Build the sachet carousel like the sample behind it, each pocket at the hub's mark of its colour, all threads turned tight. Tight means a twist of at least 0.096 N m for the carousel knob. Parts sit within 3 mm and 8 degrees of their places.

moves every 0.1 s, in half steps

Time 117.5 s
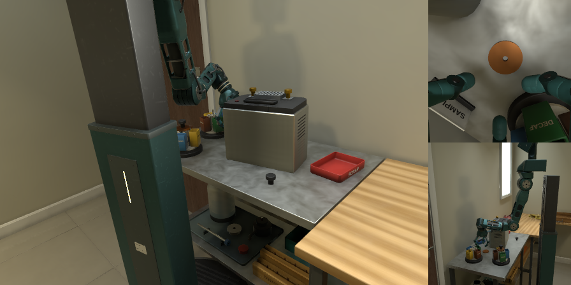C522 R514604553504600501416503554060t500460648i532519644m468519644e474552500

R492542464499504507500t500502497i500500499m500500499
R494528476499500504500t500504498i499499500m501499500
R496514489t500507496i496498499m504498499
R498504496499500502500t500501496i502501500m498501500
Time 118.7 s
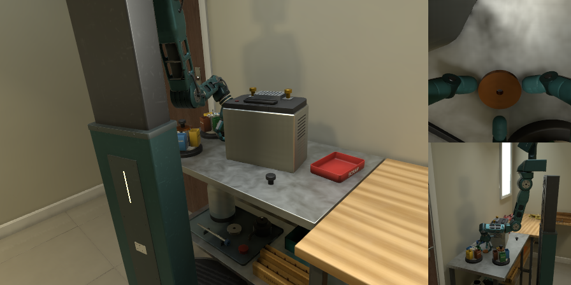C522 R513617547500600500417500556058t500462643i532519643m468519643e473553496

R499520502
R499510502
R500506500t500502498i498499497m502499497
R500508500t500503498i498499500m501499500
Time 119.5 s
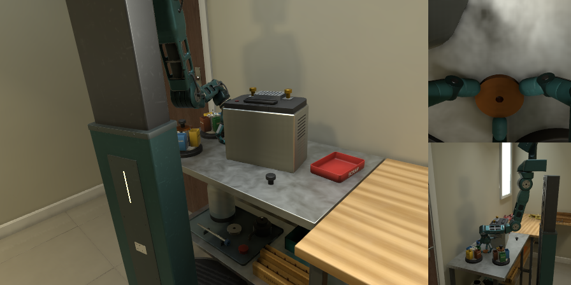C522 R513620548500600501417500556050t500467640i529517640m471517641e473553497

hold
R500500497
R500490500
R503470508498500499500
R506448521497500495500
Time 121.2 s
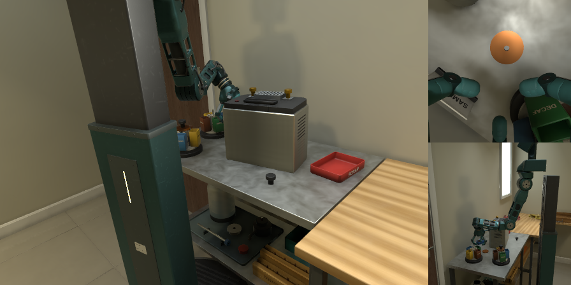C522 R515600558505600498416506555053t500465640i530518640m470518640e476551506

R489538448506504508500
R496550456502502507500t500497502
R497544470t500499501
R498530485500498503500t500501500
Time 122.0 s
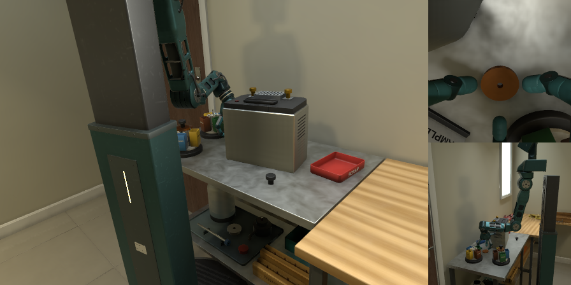C522 R513611547500600501417499555059t500463643i533519643m467519643e473553496

R499510502
R499520502
R499530502
R500536500
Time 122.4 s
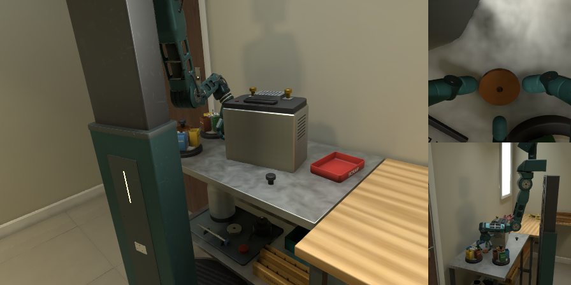C522 R513615547500600500417500555059t500463643i533519643m467519643e473553496

R500528500
R500518500
R500510500
R500508500t500502498i497498496m503498496
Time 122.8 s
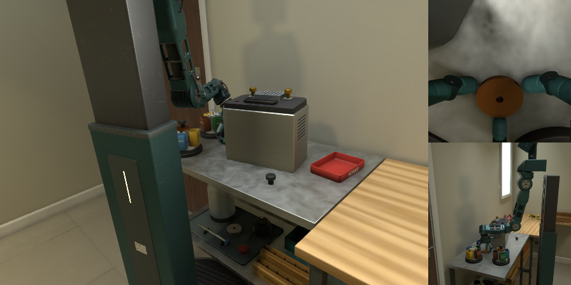C522 R513619547500600500417500555059t500463643i533519643m467519643e473553496

R500508503t500503498i498499500m502499500
R499508502t500504500i495497499m505497499
R499508502t500504500i495497499m506497499
R500510500m505497498
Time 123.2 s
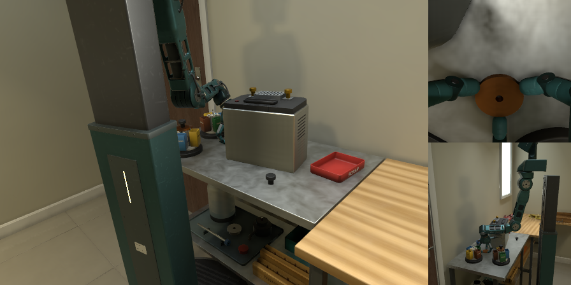C522 R513619548500600501417500556051t500466641i529517642m471517642e474553497

R500510500499500502500
R497508500t500503499i497498498
R497506500i497498499
R497504500
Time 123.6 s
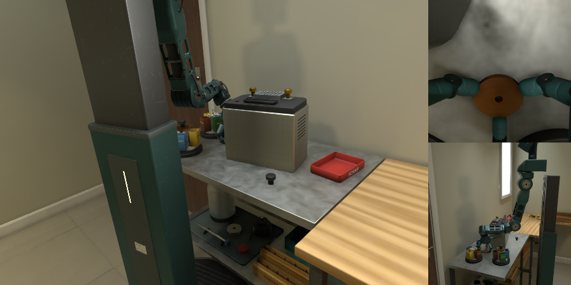C522 R513620548500600500417500556049t500466640i528516641m472516641e474553497

R498500499
R498498499
R500496500
R500492500m502498499
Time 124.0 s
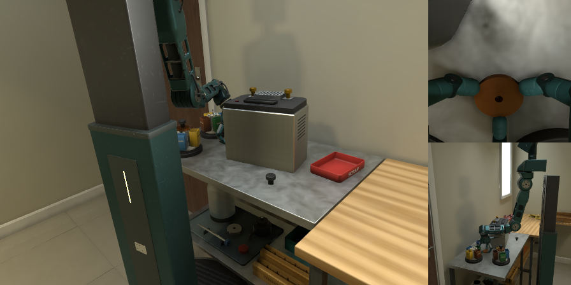C522 R513619547500600500417500555049t500466641i529516641m472516641e474553497

R500486500
R500484500
R500488500
hold
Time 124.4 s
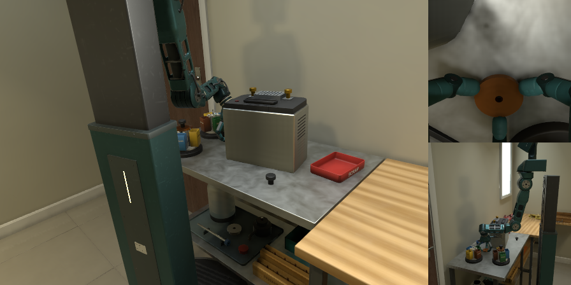C522 R513617547500600500417500555050t500466641i529516641m472516641e473553496

hold
hold
R502490501
R500478506
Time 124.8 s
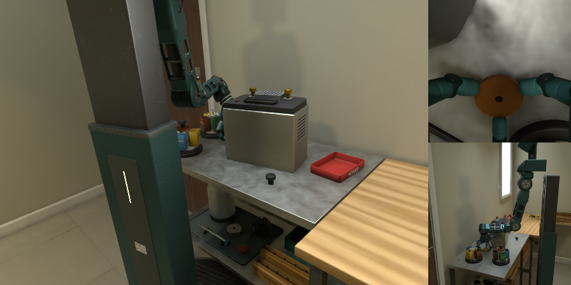C522 R513615548500600500417500555050t500466641i529516641m472516641e473553496

R506460524497502495500
R510444546494502492500
R516434567492498491500
R518430577491492492500
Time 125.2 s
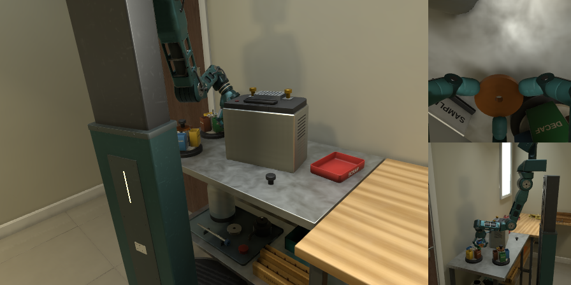C522 R516603558506600496417507555050t500466641i529516641m472516641e476551506

R512426569494482498500
R499426552497472503500
R483432538502466507500
R464444532505464510500
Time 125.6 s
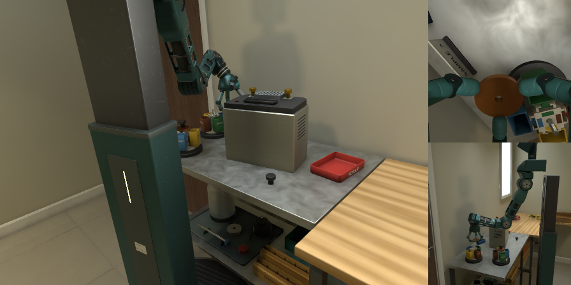C522 R514588569504600496407505536050t500466641i529516641m472516641e478546516

R440460541508464507500i497497499m502498499
R423474549507466504500i497497499m502498499
R421492545505472504500i498497499m502497499
R433508534502476504500i498497499m502497499
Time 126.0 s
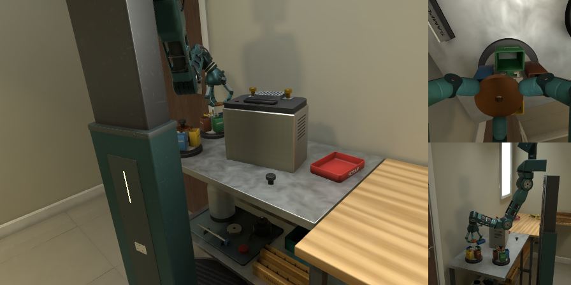C522 R499584579501600500401501514050t500466641i528516641m472516641e473546518

R456520520500482503500i498497499m502497499
R479522508500490503500i498497499m502497499
R494514500i498497499m502497499
R498504499i498497499m502497499
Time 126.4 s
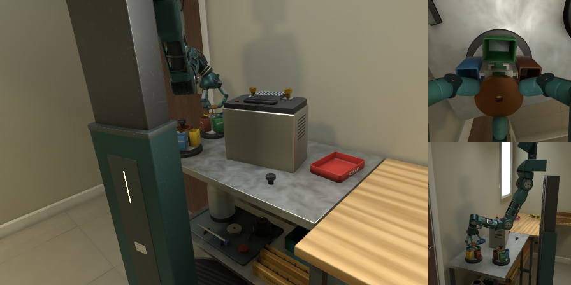C522 R494588580500600500400500507050t500466641i528516641m472516641e470546518

Ri498497499m502497499
Ri498497499m502497499
R500500500i498497499m502497499
R502502501i498497499m502497499
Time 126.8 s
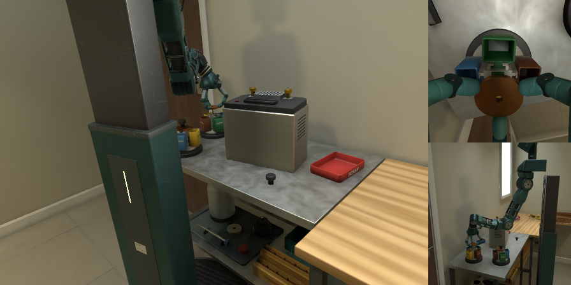C522 R494588580500600500400500507050t500466641i528516641m472516641e470546518

R502506501i498497499m502497499
R500508500i498497499m502497499
R500510500i498497499m502497499
R500510500i498497499m502497499
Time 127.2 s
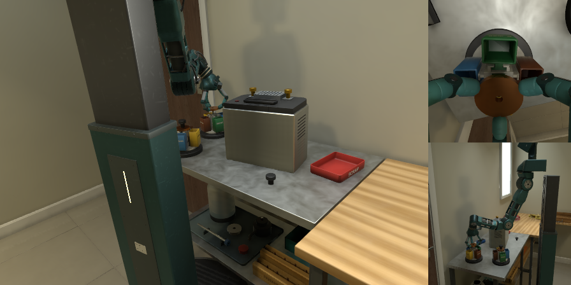C522 R494590581500600500400500507050t500466641i528516641m472516641e470546518

R500508500i498497499m502497499
Ri498497499m502497499
R500500500500498500500i498497499m502497500
Ri498497499m502497500
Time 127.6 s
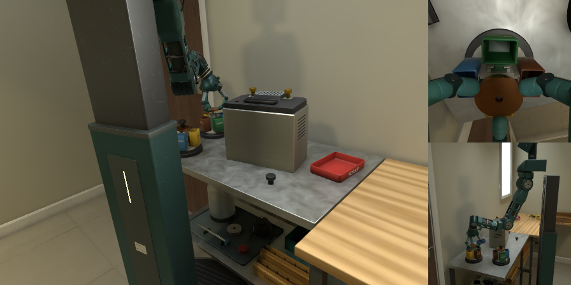C522 R494590581500600500400500506050t500466641i528516641m472516641e470546517

Ri498497499m502497499
Ri498497499m502497499
R501504498i498497499m502497499
R501506498i498497499m502497499
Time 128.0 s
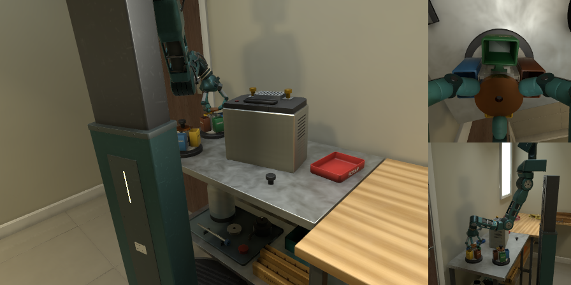C522 R494591580500600500400500506050t500466641i528516641m472516642e470547517

R500508500i498497499m502497499
R500508500i498497499m502497499
R500508500i498497499m502497499
R500508500t500503499i498497499m502497499
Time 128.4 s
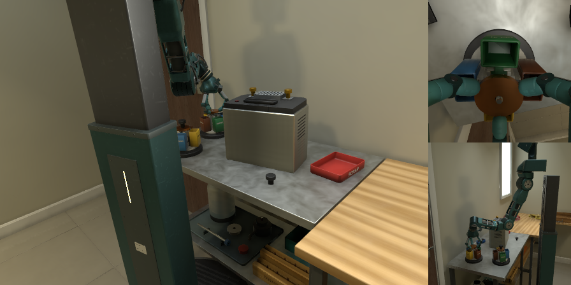C522 R494593580500600500400500506050t500466641i528516641m472516642e470547517

R500508500i498497499m501497499
R500508500i498497499m501497499
Ri498497499m502497499
Ri498497499m502497499
Ri498497499m502497498
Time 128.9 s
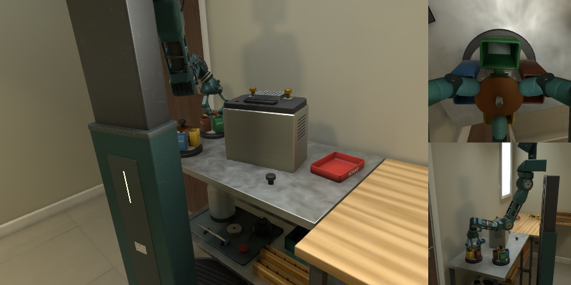C522 R494594581500600500400500506050t500466641i528516641m472516642e470547517

Ri498497499m502497498
Rt500504498i498497499m501497499
R500502500i498497499m501497499
R500504500i498497499m501497499
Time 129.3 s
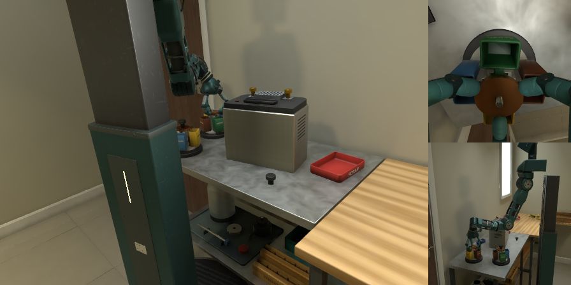C522 R494594581500600500400500506049t500467641i528516641m471516641e470547517

R500506500i498497499m502497499
R500506500t500503499i498497499m502497499
Ri498497499m502497499
Rt500502499i499498499m501498499
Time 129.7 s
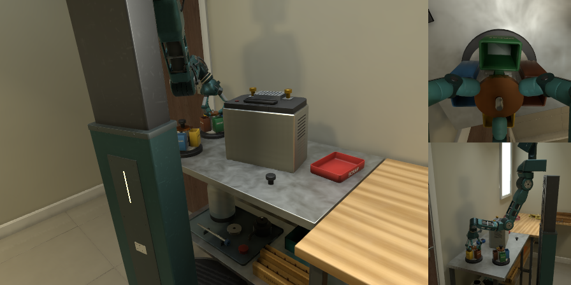C522 R494595581500600500400500506050t500467641i528516641m471516641e470547517

R500498500t500501500i500499500m500499500
R500496500t500500501i500500501m499500501
R500496500t500499502i501501502m499501502
R500496500t500499502i502501503m498501503
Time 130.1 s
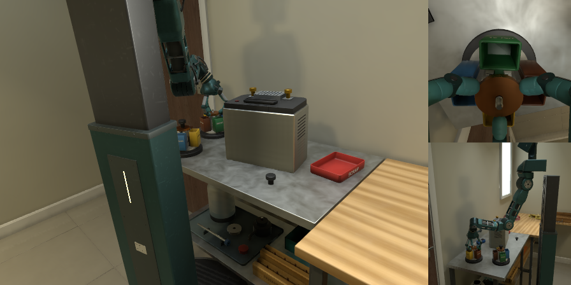C522 R494595581500600500400500506052t500466642i530517642m470517642e470547517

R500496500t500498502i501501503m499501503
Ri500500501m500500501
Rt500498501i501500500m499501500
Rt500498501i502501500
Rm498501500
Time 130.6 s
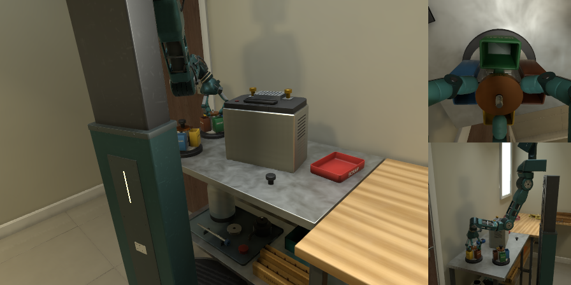C522 R494594581500600500400500506057t500463644i531518644m468518644e470547517

R500492500
R501482498t500501497i499499496m501499496
R502466494503504497500t500505492i497498493m504498493
R506454487507508495500i496498493
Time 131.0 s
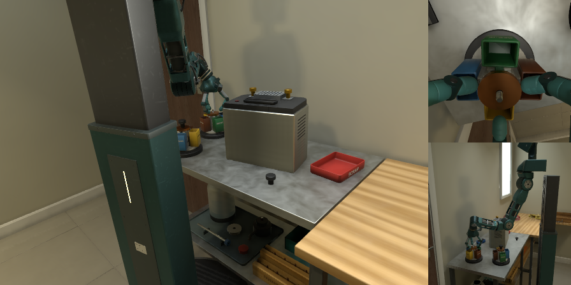C522 R495590580501600501400500507054t500464641i530518641m470517640e470547517

R509460471512514495500i497498496m503498496
R515474455519520493500
R517488438522524493500t500501499
R515494428522526493500t500501502i499499499
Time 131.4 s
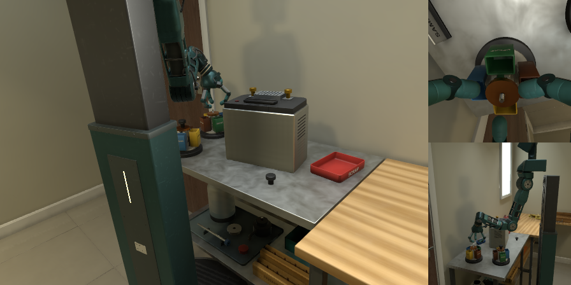C522 R497584572506599513402503521048t500467637i528516637m473516637e470551506

R513502427522526493500t500501502i495497498m505497498
R515508431521526494500t500501500i499500500m501500500
R517514438521522494500t500501498
R519520448520518496500m498501501
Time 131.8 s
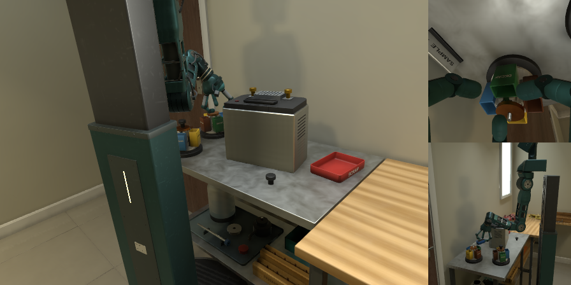C522 R501585557514595528408502539044t500469637i526515636m474515636e468555487

R516518461515514498500
R511512475510510498500
R505506488504504498500
hold
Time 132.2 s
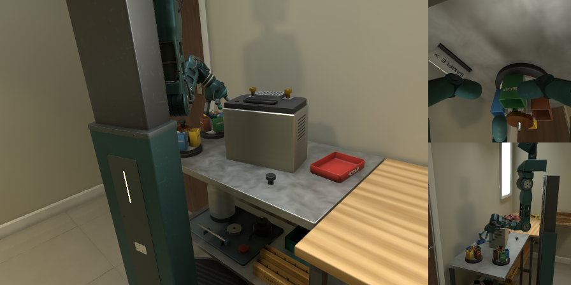C522 R504588551518592535411500546045t500469636i526515637m473515637e466555478

R499500502500500500500
hold
hold
R500490500e500490500
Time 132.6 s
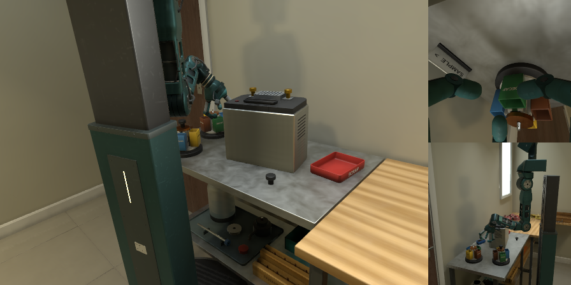C522 R503588551518592535411500546045t500469636i526515637m473515637e466555478

R500474500e500474500
R500458500e500462500
R500450500e500458503
R500450500e500458503
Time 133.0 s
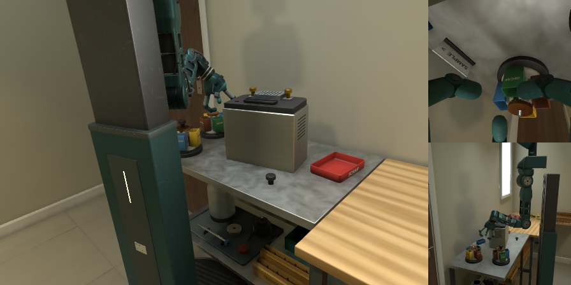C522 R503580551518592535411500546045t500469636i526515637m473515637e466548478

R500456500e500458500
R500460500e498458499
R500468500e498458496
R500484500e500470494
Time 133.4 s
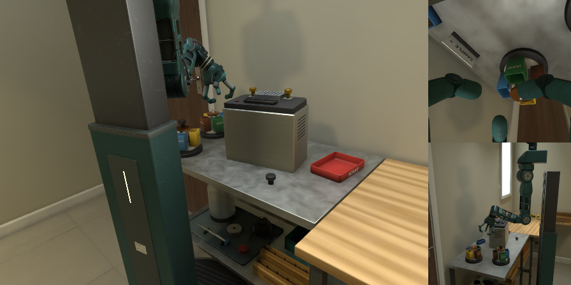C522 R504571551518592535411500546045t500469636i526515637m473515637e466539478

hold
hold
hold
hold
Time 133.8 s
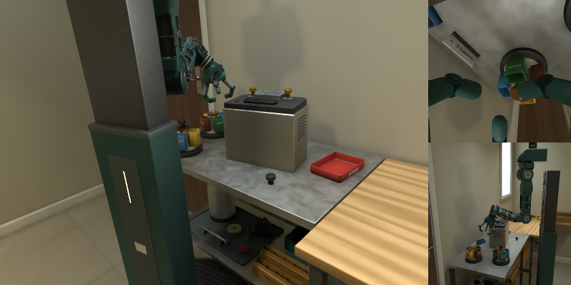C522 R503571551518592535411500546045t500469636i526515637m473515637e466537478

R509488492
R521478482497500500500
R539464468493502502500
R552450458490504502500
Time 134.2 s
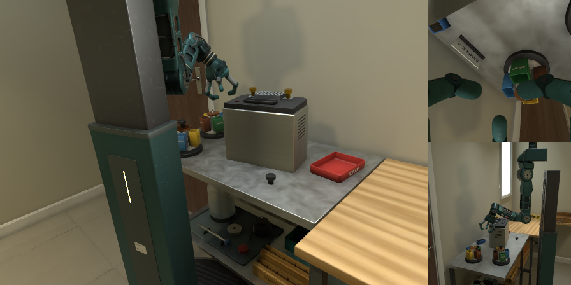C522 R508566548518593532411501546045t500469636i526515637m473515637e466537478

R562444448489504504500
R565446440489504504500
R568450434490504505500
R566458427489506506500
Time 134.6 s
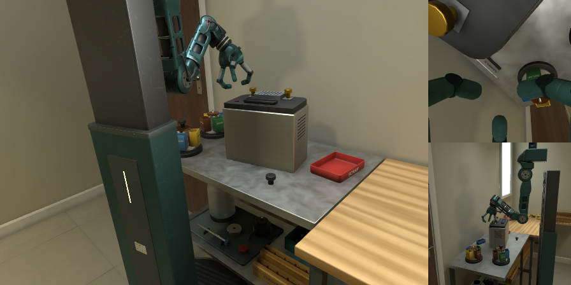C522 R522555535515596525413501549045t500469636i526515637m473515637e469537483

R563468419489506506500
R558480412489506506500
R547494406491508508500
R536504401492510509500
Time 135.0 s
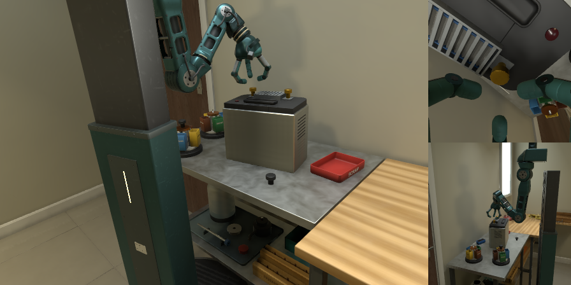C522 R534550516510598518415499553045t500469636i526515637m473515637e473537485

R526514398493508508500
R517520395493506508500
R507522395496506507500
R497522397498508506500
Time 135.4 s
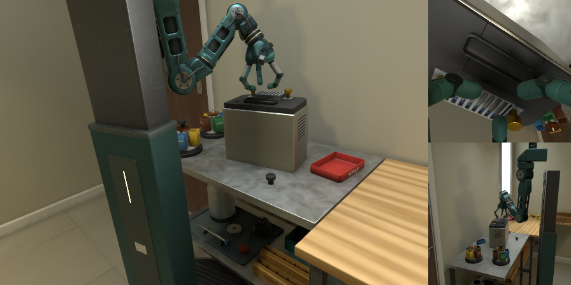C522 R538554494504599514418495557045t500469636i526515637m473515637e471537482

R490522396499506504500
R482524396499504504500
R477530398499504504500
R478538404499504502500
